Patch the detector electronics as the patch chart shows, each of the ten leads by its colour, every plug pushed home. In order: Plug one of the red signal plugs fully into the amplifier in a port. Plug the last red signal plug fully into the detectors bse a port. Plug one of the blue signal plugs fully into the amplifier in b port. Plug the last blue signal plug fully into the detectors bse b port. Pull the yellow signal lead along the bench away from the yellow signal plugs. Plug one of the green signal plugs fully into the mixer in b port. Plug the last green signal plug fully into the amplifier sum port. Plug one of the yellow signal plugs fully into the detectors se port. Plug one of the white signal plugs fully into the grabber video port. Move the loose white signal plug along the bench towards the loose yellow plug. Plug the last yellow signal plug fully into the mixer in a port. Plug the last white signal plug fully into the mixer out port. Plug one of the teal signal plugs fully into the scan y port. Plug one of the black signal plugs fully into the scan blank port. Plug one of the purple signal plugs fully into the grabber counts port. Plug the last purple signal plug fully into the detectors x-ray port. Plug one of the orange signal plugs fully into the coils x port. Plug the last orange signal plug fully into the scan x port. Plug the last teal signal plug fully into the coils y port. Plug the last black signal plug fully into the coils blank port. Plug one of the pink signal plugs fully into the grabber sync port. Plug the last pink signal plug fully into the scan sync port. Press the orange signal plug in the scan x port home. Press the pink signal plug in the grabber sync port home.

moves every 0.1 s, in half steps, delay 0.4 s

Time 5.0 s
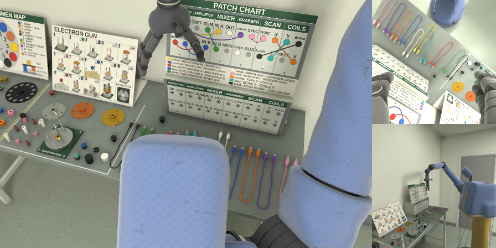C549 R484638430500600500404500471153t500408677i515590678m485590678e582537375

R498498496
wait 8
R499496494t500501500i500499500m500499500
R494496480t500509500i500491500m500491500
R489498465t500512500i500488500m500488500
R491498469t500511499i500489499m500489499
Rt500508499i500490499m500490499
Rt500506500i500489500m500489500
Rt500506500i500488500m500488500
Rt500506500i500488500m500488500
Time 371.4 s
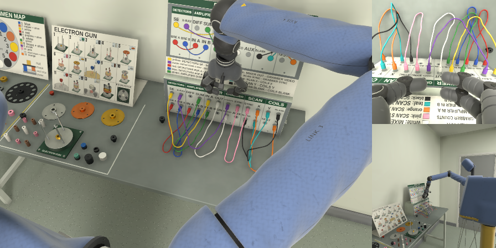C549 R529687449508597525404500529029t500473659i515525660m485525660e587577345

R471456414e515478457
R471456411e516480456
R471456414e510474457
R474460425t500499500e500454458
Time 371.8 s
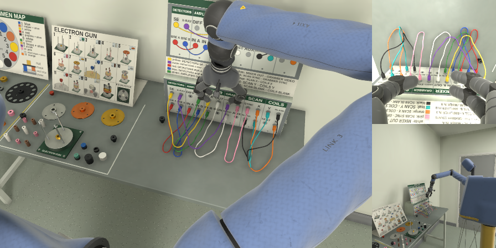C549 R523677429508596526404500529058t500460667i515540669m485540669e592569333

R479468440e488438459
R486480465t500499501e489456472
hold
hold
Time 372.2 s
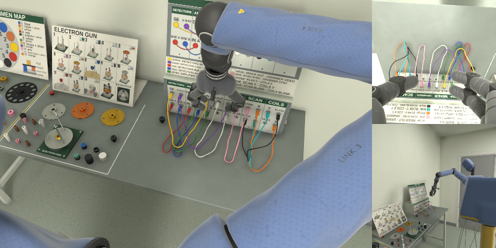C549 R518669413508596526404500529059t500460667i515540669m485540669e594565326

hold
hold
hold
hold
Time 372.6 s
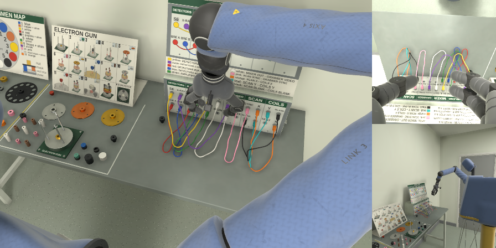C549 R517666407508597525404500529060t500458668i515540669m485540669e592556321

R495496497
hold
hold
hold
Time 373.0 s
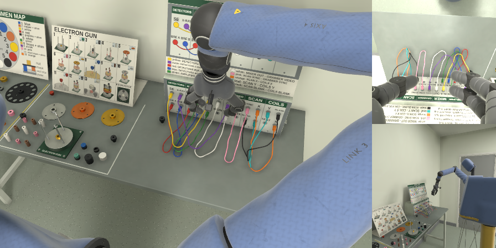C549 R517666407507597525404500529060t500458668i515540669m485540669e592556321

hold
hold
R497496498
hold
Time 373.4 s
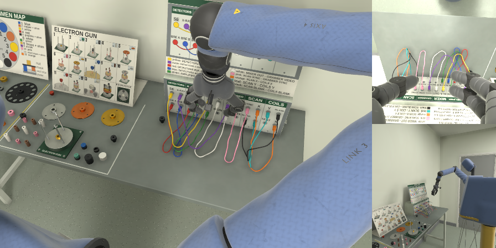C549 R517666407507597525404500529060t500458668i515540669m485540669e592556321

hold
hold
hold
hold
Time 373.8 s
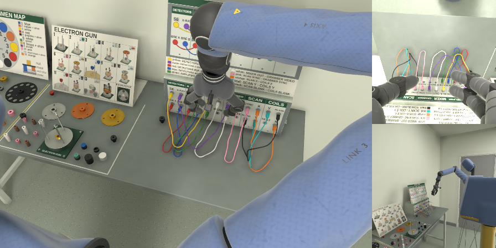C549 R517666407507597525404500529060t500458668i515540669m485540669e592556321

done
